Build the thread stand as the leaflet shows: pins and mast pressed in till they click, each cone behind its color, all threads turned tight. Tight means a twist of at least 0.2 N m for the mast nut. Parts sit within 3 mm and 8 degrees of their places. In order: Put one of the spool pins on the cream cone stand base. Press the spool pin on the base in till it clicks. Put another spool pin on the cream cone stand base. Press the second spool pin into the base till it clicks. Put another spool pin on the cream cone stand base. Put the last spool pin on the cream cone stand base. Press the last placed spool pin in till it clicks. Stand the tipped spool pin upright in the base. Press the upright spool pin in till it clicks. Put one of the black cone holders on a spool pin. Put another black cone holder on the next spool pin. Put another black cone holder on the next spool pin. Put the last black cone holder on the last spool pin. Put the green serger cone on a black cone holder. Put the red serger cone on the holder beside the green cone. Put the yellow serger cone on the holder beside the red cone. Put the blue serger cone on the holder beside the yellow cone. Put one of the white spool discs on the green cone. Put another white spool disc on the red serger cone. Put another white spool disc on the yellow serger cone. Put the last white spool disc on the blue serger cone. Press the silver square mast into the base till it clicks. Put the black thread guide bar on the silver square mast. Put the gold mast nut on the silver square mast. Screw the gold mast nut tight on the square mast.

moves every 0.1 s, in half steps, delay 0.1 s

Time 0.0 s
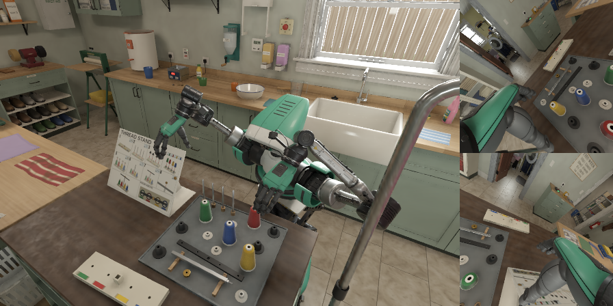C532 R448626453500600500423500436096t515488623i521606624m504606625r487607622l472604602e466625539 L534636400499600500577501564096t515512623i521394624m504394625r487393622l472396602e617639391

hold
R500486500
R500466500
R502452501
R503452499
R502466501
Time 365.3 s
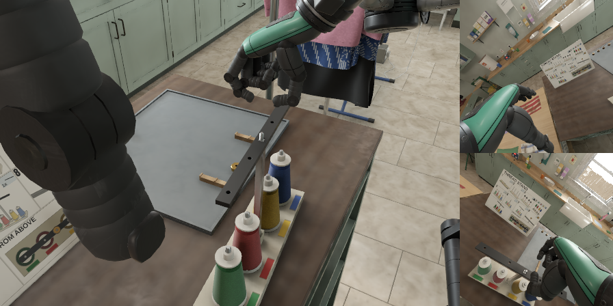C538 R512577376498599489408503539015t517526607i517568608m506543574r490540566l478539560e575563440 L481515271499600501594501466096t515512623i521394624m504394625r487393622l472396602e546538254

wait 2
Ri500501501m500500501
Rt501494508i500508510m499501512
Rt502481516i502522517m499510532
Rt502470515i502532513m499539546
Rt500471508i505527505m501559537
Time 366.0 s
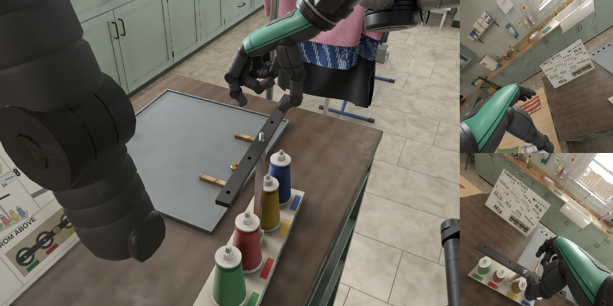C538 R512577376498599489408503539037t518514620i517585623m505547597r490540566l478539560e574562441 L481515271499600501594501466096t515512623i521394624m504394625r487393622l472396602e546538254

Rt498480501i503511500m501552518
Rt497491499i504504499m501525502
Rm500509499
hold
R500486500502498501500t499505501i501491501m500495500
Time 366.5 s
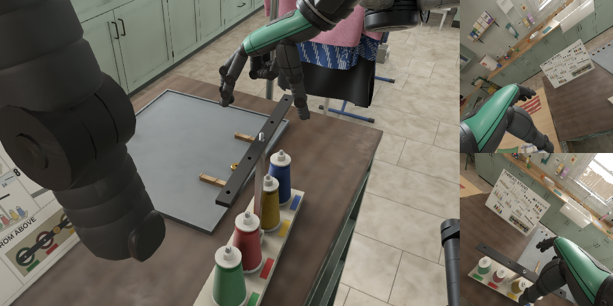C538 R512577376498599489408503539096t516488623i523605624m506605625r490540566l478539560e574562441 L481515271499600501594501466096t515512623i521394624m504394625r487393622l472396602e546538254

R500462503t499511501i501485501m500487500e494466508
R497466522502490501500t499512501i500485501m500487500e505462528
R493502556503478500500t500512500i500487500m500488500e532488559
R489538582504468501500t500511500i500487500m500488500
R487558596504464501500t500512500i500488500m500488500 L502498504498500499500
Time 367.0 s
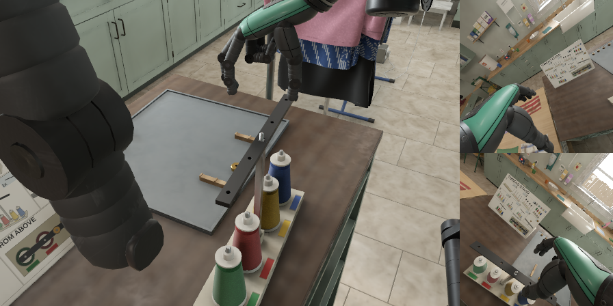C538 R511574383499600491404502529069t515503624i524586625m506589625r490540566l478539560e576557446 L481515271499600501594501466096t515512623i521394624m504394625r487393622l472396602e546538254

R485564595504462501500t500512500i500489500m500488500e570540564
R486566593506462502500t500511500i500495500m500490500
R486566590505464503500t500509500i500496500m500495500
R486564590505464503500t500503500m500496500 L500500497
R487566588506464502500t500503500
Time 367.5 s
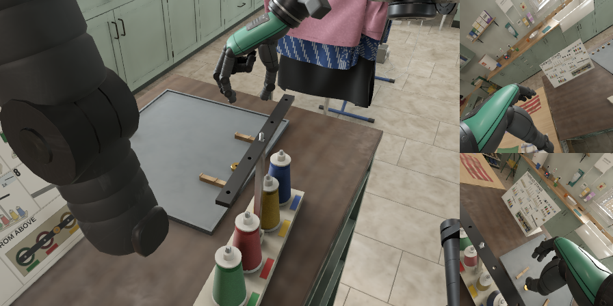C538 R507591407500600495400500496039t515519625i524573625m506574625r490540566l478539560e593565462 L481515272499600500594501466096t515512623i521394624m504394625r487393622l472396602e546538254

R487572588506466502500t500503500i500497500m500497500r500500499l501500499
R488580580504468501500t500502500i501500500m501500500r499500500l501500500
R490590566503474502500i500501500r499500500
R491600548503480502500m500501500r500500501
R495608528503488502500
